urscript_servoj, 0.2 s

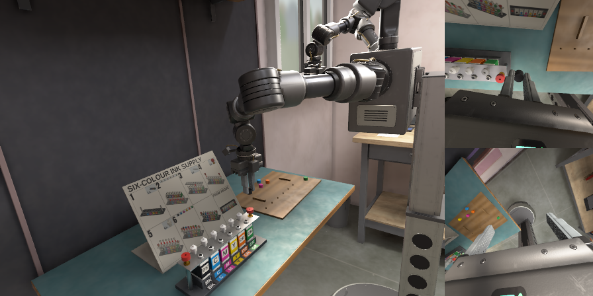R joints 144 38 -125 125 -68 34 -164, 420 -280 431, 0 0 -100, -42 -91 0, 110. L joints 103 70 -120 119 -71 -5 124, 390 455 174, 0 -1 -100, -23 -97 1, 19. Torso joints 911. Base. Camera -133 1209 606, 61 -74 -28, -78 -61 -10
servoj([2.5129, 0.6589, -2.1902, 2.1859, -1.1820, 0.5907, -2.8653]) # right
rq_move(0) # right
servoj([1.7903, 1.2173, -2.0980, 2.0719, -1.2458, -0.0798, 2.1607]) # left
rq_move(211) # left
set_torso([0.911])
set_base([0.000, 0.000, 0.0000])

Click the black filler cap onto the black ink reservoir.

servoj([2.5134, 0.6594, -2.1908, 2.1855, -1.1829, 0.5908, -2.8667]) # right
servoj([1.8083, 1.3412, -2.0869, 1.9245, -1.2843, -0.0496, 1.9471]) # left
rq_move(233) # left
set_base([0.000, 0.000, -0.0002])
